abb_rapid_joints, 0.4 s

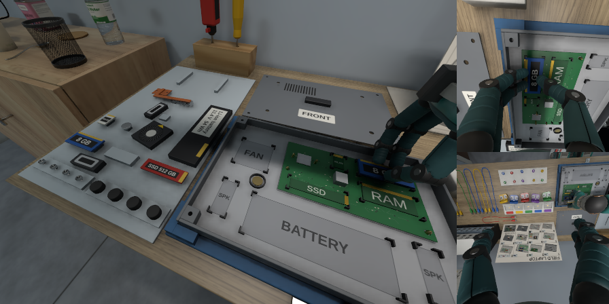R joints 150 92 -101 89 -61 115 119, 398 -388 485, 0 0 -100, 0 100 0, 126, tips 0 -75 146, 12 74 147, -12 74 147. L joints 103 9 -91 75 -91 72 -92, 402 -139 39, 0 0 -100, -100 0 0, 12, tips 0 14 146, 12 -15 147, -12 -15 147. Torso joints 453. Base. Head 22 49. Camera 179 29 235, 61 24 -75, 37 -93 0
T_ROB_R: MoveAbsJ [149.9,92.2,-101.1,89.1,-60.9,115.2,119.4], vmax, fine, tool0;
T_ROB_R: g_MoveTo 126.1;
T_ROB_R: Set_thumb [0.0,-74.9,145.6];
T_ROB_R: Set_index [11.5,73.6,146.7];
T_ROB_R: Set_middle [-11.5,73.6,146.7];
T_ROB_L: MoveAbsJ [102.6,8.9,-91.2,75.2,-91.4,71.9,-92.2], vmax, fine, tool0;
T_ROB_L: g_MoveTo 12.4;
T_ROB_L: Set_thumb [0.0,14.4,145.5];
T_ROB_L: Set_index [11.5,-15.1,146.5];
T_ROB_L: Set_middle [-11.5,-15.1,146.5];
Set_torso [453.0];
Set_base [0.0,0.0,0.0];
Set_head [21.7,48.8];

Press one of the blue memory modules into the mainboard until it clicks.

T_ROB_R: MoveAbsJ [149.8,92.1,-101.1,88.9,-61.0,115.2,119.2], vmax, fine, tool0;
T_ROB_L: MoveAbsJ [101.8,8.2,-91.8,74.0,-91.9,71.3,-92.7], vmax, fine, tool0;
T_ROB_L: g_MoveTo 0.0;
T_ROB_L: Set_thumb [0.0,4.6,141.3];
T_ROB_L: Set_index [11.5,-7.1,143.6];
T_ROB_L: Set_middle [-11.5,-7.9,143.9];
Set_base [0.1,0.0,0.0];
